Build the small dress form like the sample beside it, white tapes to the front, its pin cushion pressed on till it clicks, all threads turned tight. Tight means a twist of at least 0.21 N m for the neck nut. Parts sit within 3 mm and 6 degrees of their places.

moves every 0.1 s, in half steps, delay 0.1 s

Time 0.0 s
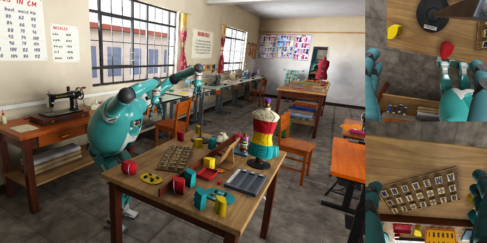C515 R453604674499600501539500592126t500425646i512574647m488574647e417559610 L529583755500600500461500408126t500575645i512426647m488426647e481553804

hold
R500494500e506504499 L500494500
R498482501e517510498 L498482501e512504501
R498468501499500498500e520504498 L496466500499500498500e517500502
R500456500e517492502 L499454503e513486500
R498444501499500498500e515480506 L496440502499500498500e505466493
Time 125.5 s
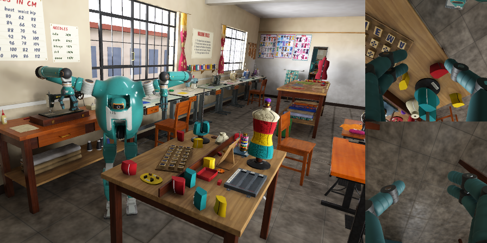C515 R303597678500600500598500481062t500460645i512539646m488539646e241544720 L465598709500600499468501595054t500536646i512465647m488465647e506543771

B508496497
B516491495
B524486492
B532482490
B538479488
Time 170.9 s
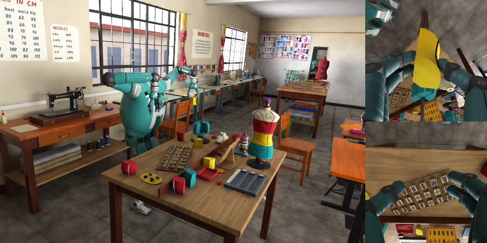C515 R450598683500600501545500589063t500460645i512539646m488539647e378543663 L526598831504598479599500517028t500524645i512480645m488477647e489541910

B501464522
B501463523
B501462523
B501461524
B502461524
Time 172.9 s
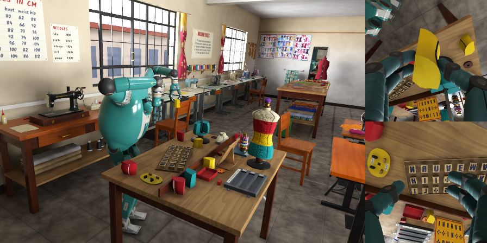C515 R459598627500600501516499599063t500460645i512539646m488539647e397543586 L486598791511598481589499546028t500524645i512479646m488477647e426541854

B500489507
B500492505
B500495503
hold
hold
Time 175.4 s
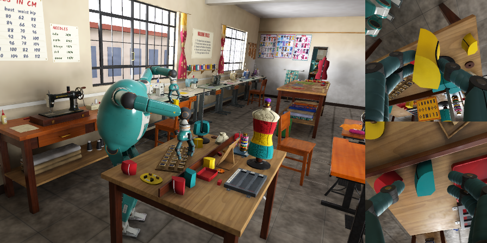C515 R506634573506600494573500568063t500460645i512539646m488539647e427560581 L484598788511598481588499548028t500524645i512479646m488477647e423541850

R532522467497514496500
R516510484498508498500
R505502495
hold
hold
R498518502502502500500
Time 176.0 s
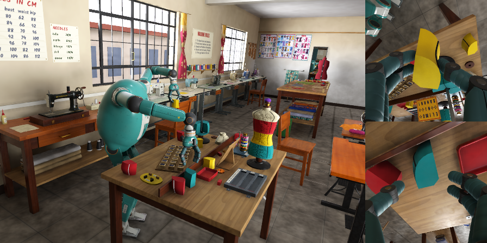C515 R511638567506599491579500561063t500460645i512539646m488539647e436565584 L484598788511598481588499548028t500524645i512479646m488477647e423541850

R499536504502504498500
R499544504
R500542500
R502540498
R504534497
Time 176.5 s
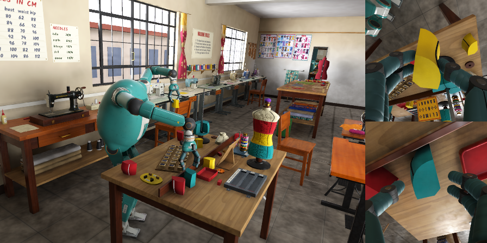C515 R511646567507599492580499560063t500460645i512539646m488539647e436569584 L484598788511598481588499548028t500524645i512479646m488477647e423541850

R502518498
R500506500
hold
Rt500504500i500496500m500496500
Rt500512500i500488500m500488500
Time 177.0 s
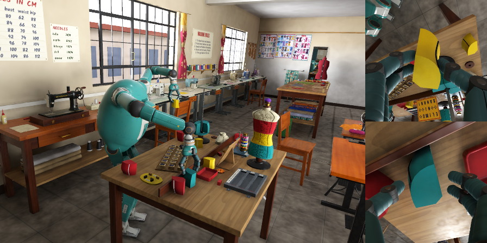C515 R511651567507599492580499560063t500460645i512539646m488539647e437572585 L484598788511598481588499548028t500524645i512479646m488477647e423541850

Rm500488500
Rt500512500i500488500m500488500
Rt500501500i500501500m500500499
Rt500504499i500499500m500496499
Rt500510497i500495499m500491498
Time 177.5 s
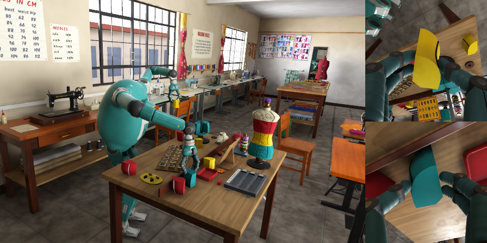C515 R511651567507599492580499560041t500470646i512527646m488530647e437571585 L484598788511598481588499548028t500524645i512479646m488477647e423541850

Rt500514496i500490498m500487497
hold
Rt500516495i500490497m500484496
R500498500t500516496
R500486500
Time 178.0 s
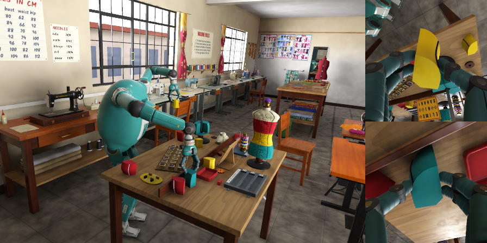C515 R511651567507599492580499560038t500473645i512525646m488529646e437572585 L484598788511598481588499548028t500524645i512479646m488477647e423541850

R500472500i500491498
R500458500
R498450498
R500454500
R500468500
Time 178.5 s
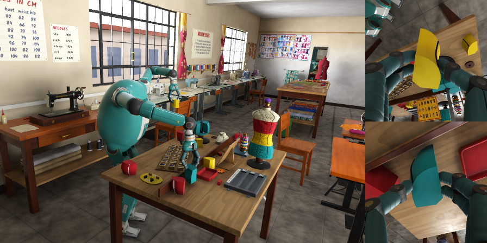C515 R511643567507599492580499560037t500473645i512524646m488529646e435568584 L484598788511598481588499548028t500524645i512479646m488477647e423541850

R500484500
hold
hold
R510484511e509488505
R520466525500498500500
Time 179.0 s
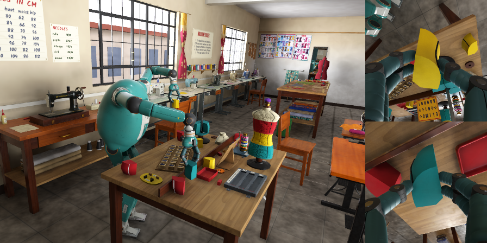C515 R511639567507599492580499560037t500473645i512524646m488529646e435566584 L484598788511598481588499548028t500524645i512479646m488477647e423541850

R530450550500494500500
R535446572500490502500
R536454596500478500500
R531470613498464500500 Li500510496
R526482620498456500500e529488518
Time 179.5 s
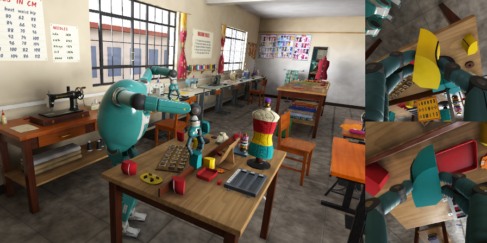C515 R519627583508599493574499567037t500473645i512524646m488529646e440562587 L484598788511598481588499548028t500524645i512479646m488477647e423541850

R524488624500452500500e534490523
R521494626500454502500e538498527
R520494624500456500500e543500532
R520498624500456500500
R522492624500458500500
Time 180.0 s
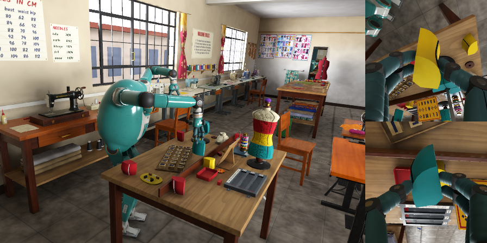C515 R525624616509599495540501592037t500473645i512524646m488529646e450560594 L484598788511598481588500548028t500524645i512480645m488477647e423541850

R520496624498458500500
R520496624500458500500
R520494624500458500500e553498561
R520494624500458500500e553496569
R520494622500458498500e550500576
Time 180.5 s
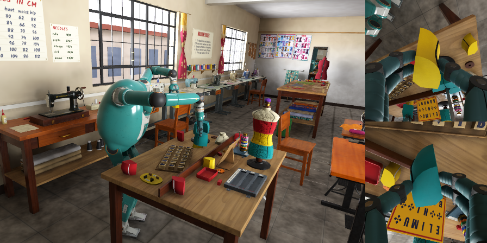C515 R531623650511599499501501600037t500473645i512524646m488529646e464561608 L484598788511598481588499548028t500524645i512480645m488477647e423541850

R520492624500458498500e546502580
R521496626500458500500e546504590
R520498622500458500500e540506595
R520492624500458498500e533500600
R520494622500458498500
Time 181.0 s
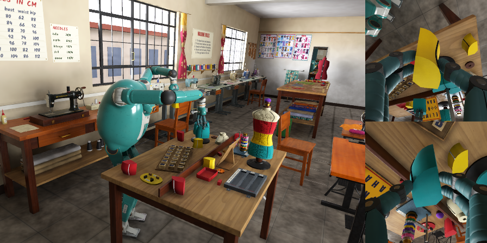C515 R537621684511599503461501592037t500473645i512524646m488529646e477562631 L484598788511598481588499548028t500524645i512480645m488477647e423541850

R520498620500458498500
R519494616500460498500
R511502600500470498500
R503508578500480498500
R500514557500490498500
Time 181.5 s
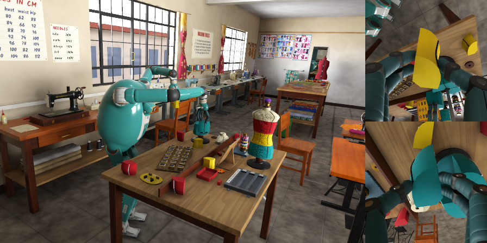C515 R541621716510599506431502573037t500473645i512524646m488529646e481564661 L484598788511598481588499548028t500524645i512480645m488477647e423541850

R496514541
R497510521
R499504506
hold
hold
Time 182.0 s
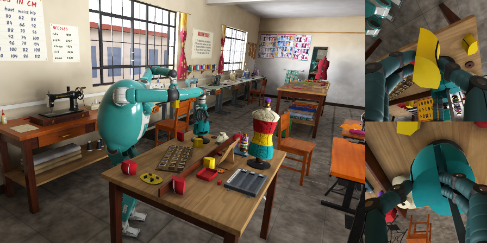C515 R541624725510599506428503570037t500473645i512524646m488529646e480565671 L484598788511598481588499548028t500524645i512480645m488477647e423541850

hold
R498502502
R497504507
R497504508
R497504508
R497504508500498498500
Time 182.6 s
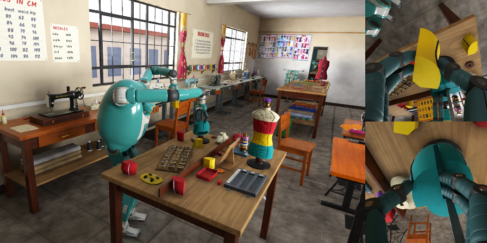C515 R540625727510599506428503570037t500473645i512524646m488529646e480566672 L484598788511598481588499548028t500524645i512480645m488477647e423541850

R497504508
R497504508
R497506508502500500500
R497508505
R498508500
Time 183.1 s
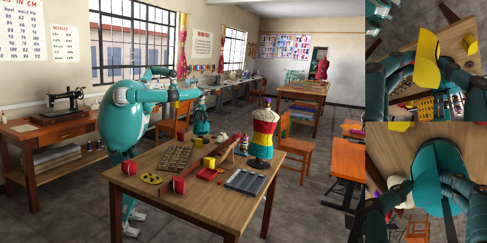C515 R540626729511599507428503569037t500473645i512524646m488529646e480567673 L484598788511598481588499548028t500524645i512480645m488477647e423541850

R500506500
hold
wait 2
Rt500508498i500496499m500492499 Li500509498
Rt500499500i500499500m500499500
Rt500499500i500502500m500501500
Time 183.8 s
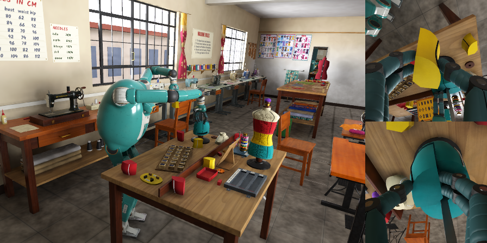C515 R540627729511599507428503569037t500473645i512525646m488529646e480568672 L484598788511598481588499548028t500524645i512479646m488477647e423541850

Rt500497500i500503500m500503500
Rt500496500i500505500m500504500
Rt500495500i500506500
hold
Ri500504501
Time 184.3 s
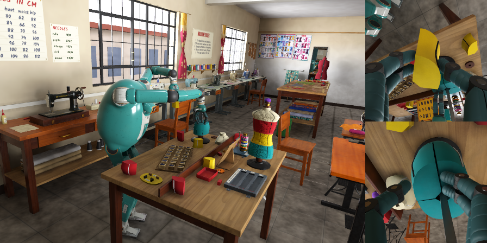C515 R540627729511599507428503569045t500469645i512529646m488532647e480567672 L484598788511598481588499548028t500524645i512479646m488477647e423541850

hold
hold
R495482497i500501500e501482492
R490464489t500496500i500505500m500504500
R478456471498504500500t500492500i500508500m500507500
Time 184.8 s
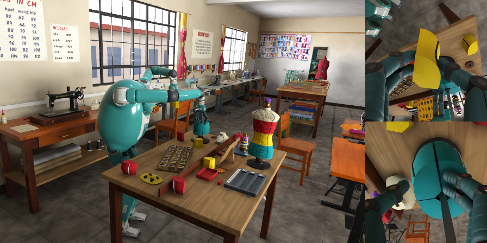C515 R539626729511599507428503569049t500467645i512532647m488533647e480566672 L484598788511598481588500548028t500524645i512479646m488477647e423541850

R460466449498508502500
R445472429500510502500i500504500
R432478411499512504500e494478378
R427480404499514504500e484476377
R425480404499514504500e473480385
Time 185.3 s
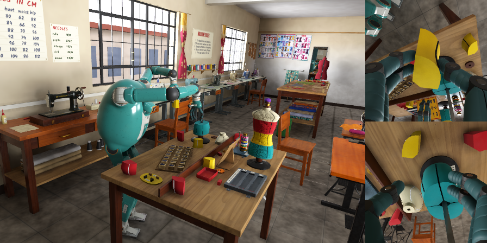C515 R527617713511599505433503574063t500459645i512539647m488539647e480559648 L484598788511598481588500548028t500524645i512479646m488477647e423541850

R425478402499514504500e464484392
R425478402499514506500e456482397
R425482402499514506500
R425480402499514506500
R425476402499516506500
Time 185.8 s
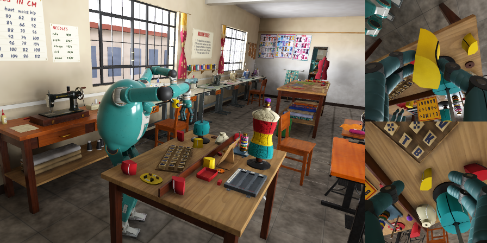C515 R507611687508600503443502582064t500459645i512540647m488539647e470554618 L484598788511598481588500548028t500524645i512479646m488477647e423541850

R425480404499516504500
R425480402499514504500
R425478402499514506500e406476425
R427480402499514506500
R425480402499514504500
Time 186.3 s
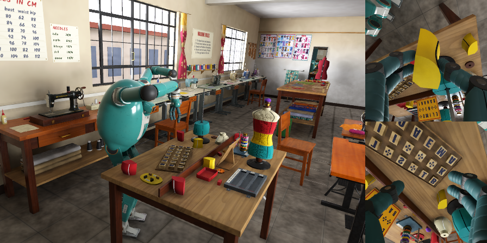C515 R487605660505600501455501589064t500459645i512540647m488539647e448550594 L484598788511598481588500548028t500524645i512479646m488477647e423541850

R425478404499514504500
R427478406499514506500
R432482411499514506500
R437484418499512504500
R452486438498508502500
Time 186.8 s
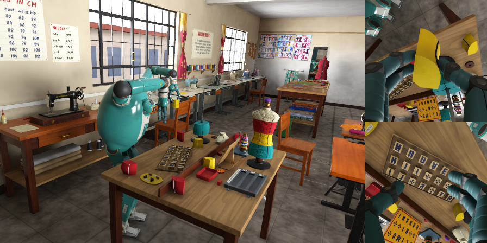C515 R467600635502600500467501594064t500459645i512540647m488539647e414545581 L484598788511598481588500548028t500524645i512479646m488477647e422541850

R470490460500506502500
R487496480
hold
R500500500
hold
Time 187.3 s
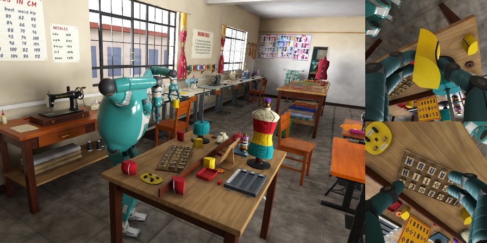C515 R459598625500600500471500596064t500459645i512540647m488539647e399543580 L484598788511598481588500548028t500524645i512479646m488477647e423541850

B500500499
B497501491
B492502477
B486504461
B482505447
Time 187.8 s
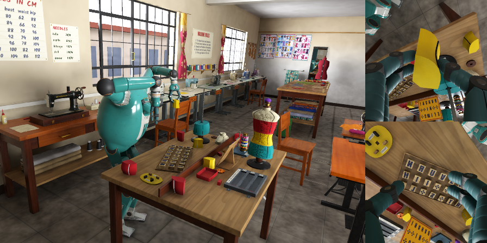C515 R455598624500600500474500597064t500459645i512540647m488539647e394543581 L486598786510598481589500545028t500524645i512479646m488477647e425541849

B479506437
B477507432
B476508432
B478507436
B481506443
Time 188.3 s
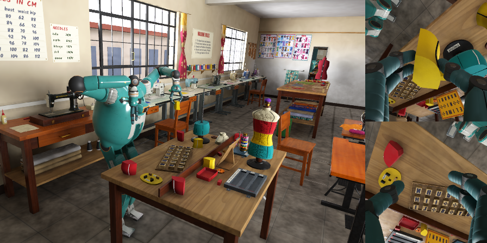C515 R422598619500600500497500600064t500459645i512540647m488539647e352543592 L488598770505598479597500524028t500524645i512479646m488477647e445541846

B485504454
B490503470
B496501486
hold
hold
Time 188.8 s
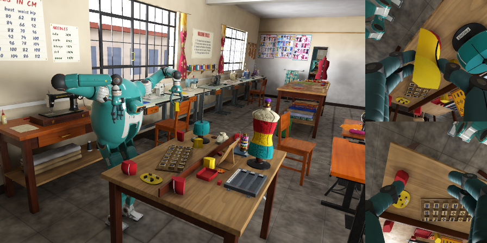C515 R400597621501600500512500599064t500459645i512540647m488539647e327543603 L488598760503598478600499509028t500524645i512479646m488477647e457541841

hold
hold
hold
hold
hold
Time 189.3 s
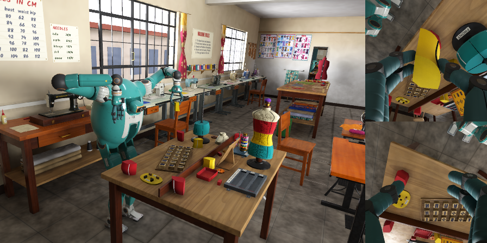C515 R401597620500600500512500599064t500459645i512540647m488539647e328543603 L489598760503598478600499509028t500524645i512479646m488477647e457541841

R511512488500502500500
R526528477499506498500
R546546460500510496500
R558560445500512496500
R567570437500514496500
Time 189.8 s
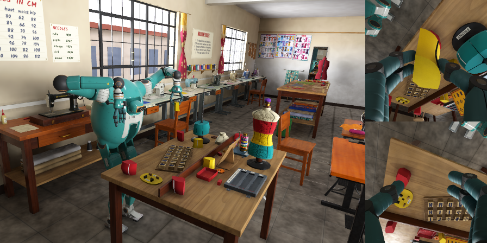C515 R406603615502600500516500599064t500459645i512540647m488539647e332545601 L489598760503598478600499509028t500524645i512479646m488477647e456541841

R570574435499514494500
R572576434499514494500
R574576433499516494500
R574578433497518495500e565540483
R574580433496518493500e565542488
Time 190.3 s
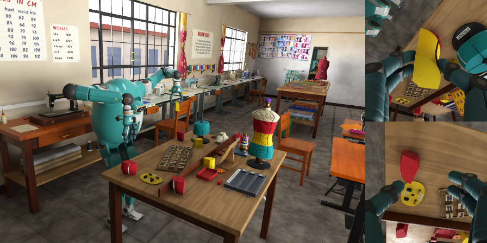C515 R425623598505600499529499596064t500459645i512540647m488539647e348555594 L489598760503598478600499509028t500524645i512479646m488477647e457541841

R574580437496516493500e566546492
R572582441499514494500
R566582447497512495500
R559578454497512495500
R545560467497510495500
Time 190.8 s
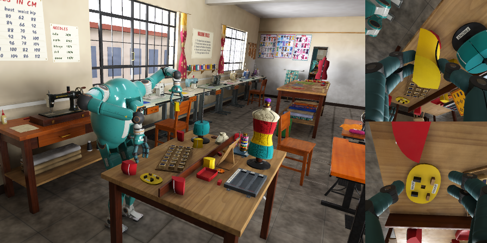C515 R444645582509600497542499591064t500459645i512540647m488539647e367569592 L489598760503598478600499509028t500524645i512479646m488477647e457541841

R528540480498506497500
R514518489
R503506498
hold
R500500500 Li500510496
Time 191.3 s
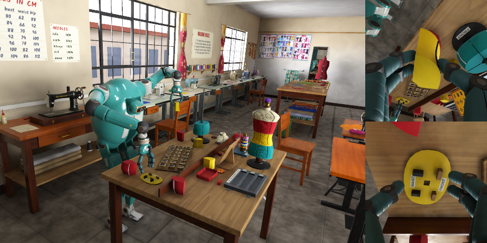C515 R451655577511599495547499588064t500459645i512540647m488539647e374576594 L489598760503598478600499509028t500524645i512479646m488477647e456541841

R500502500
R500518500499502498500
R499536503
R501542502500502500500
R503536498
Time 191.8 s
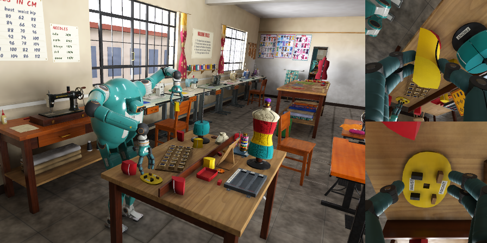C515 R451659577512599495547499588064t500459645i512540647m488539647e374577594 L489598760503598478600499509028t500524645i512480645m488477647e457541841

R503522501
hold
R500500500
hold
hold
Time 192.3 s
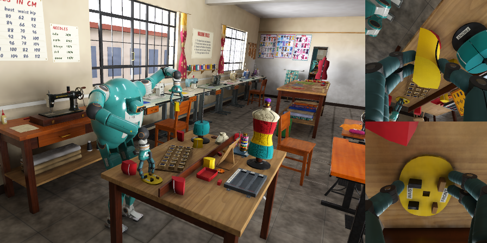C515 R451664577512599494548499588064t500459645i512540647m488539647e376580594 L489598760503598478600499509028t500524645i512480645m488477647e456541841

R500504500499500498500
R500508500
R500508500499500498500
R500506500t500504500i500496500m500496500
Rt500505500i500495500m500495500
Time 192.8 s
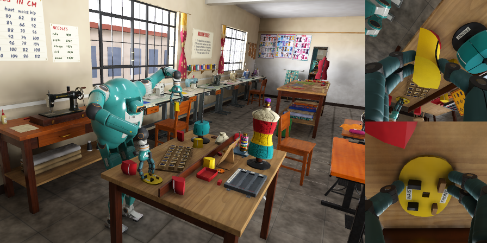C515 R452665577513599494548499588063t500459645i512539646m488539647e375581594 L489598760503598478600499509028t500524645i512480645m488477647e457541841

Rt500505500m500495500
R499504498t500505500i500495500m500495500
Rt500500501m500495500
Rt500499500
R497502499i500495501m500499500
hold
